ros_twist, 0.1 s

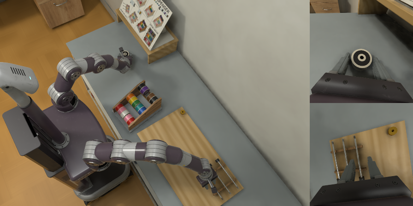R 482 -595 100, 15 -35 -93, -99 0 -16, 38. L 554 408 20, 41 71 -58, 86 -51 -1, 67. Base. Camera 86 -603 1548, 26 35 -90, 83 -55 2

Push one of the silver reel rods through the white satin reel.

right_twist: {linear: {x: 0.000, y: 0.000, z: 0.000}, angular: {x: 0.00, y: 0.00, z: 0.00}}
right_gripper: {position: 0.038}
left_twist: {linear: {x: 0.000, y: 0.000, z: 0.000}, angular: {x: 0.00, y: 0.00, z: 0.00}}
left_gripper: {position: 0.046}
cmd_vel: {linear: {x: 0.000, y: 0.000}, angular: {z: 0.00}}
